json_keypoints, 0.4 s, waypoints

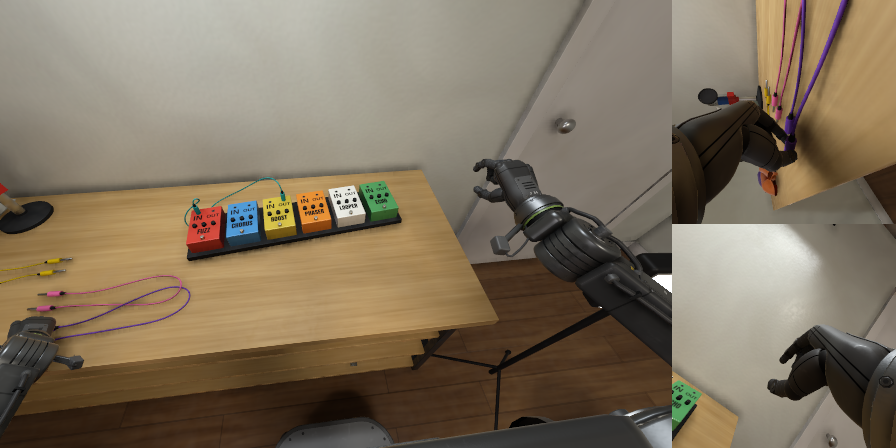R 502 -331 324, 79 7 -61, 61 6 79, 15, tips 13 20 104, 13 59 105, 5 36 62, -8 34 55, -18 33 50. L 394 651 24, -9 70 -71, -99 -17 -4, 3, tips 12 -27 104, 13 -49 105, 6 -36 62, -8 -34 55, -18 -33 50. Base. Head -6 49. Camera 130 -8 658, 65 -7 -76, -11 -99 0
{"right": {"points": [407.0, -339.6, 397.5, 490.8, -331.7, 310.2, 512.3, -329.6, 338.3], "thumb": [12.8, 19.6, 104.2], "index": [12.9, 59.1, 105.2], "middle": [5.4, 36.2, 62.0], "ring": [-8.2, 33.6, 55.4], "little": [-17.9, 32.8, 50.1]}, "left": {"points": [404.7, 566.7, 109.0, 382.5, 648.8, 23.6, 405.0, 652.6, 24.4], "thumb": [12.1, -27.4, 104.2], "index": [13.2, -49.4, 105.2], "middle": [5.6, -36.4, 62.3], "ring": [-8.3, -33.8, 55.2], "little": [-17.7, -32.7, 49.7]}, "base": [0.0, 0.0, 0.000], "head": [-0.112, 0.855]}

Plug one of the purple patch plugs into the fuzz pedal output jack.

{"right": {"points": [406.5, -340.0, 397.6, 490.4, -332.0, 310.4, 511.9, -329.9, 338.4], "index": [12.8, 58.9, 105.1], "middle": [5.4, 35.7, 61.9], "ring": [-8.2, 33.3, 55.6], "little": [-17.7, 32.8, 50.2]}, "left": {"points": [420.7, 562.9, 223.6, 404.4, 628.6, 124.0, 423.4, 634.4, 126.8], "thumb": [13.2, -40.7, 99.9], "index": [15.3, -37.0, 100.7], "middle": [5.6, -36.5, 57.1], "ring": [-8.2, -33.7, 51.5], "little": [-16.6, -32.8, 46.9]}, "base": [0.1, 0.2, 0.000], "head": [-0.114, 0.854]}
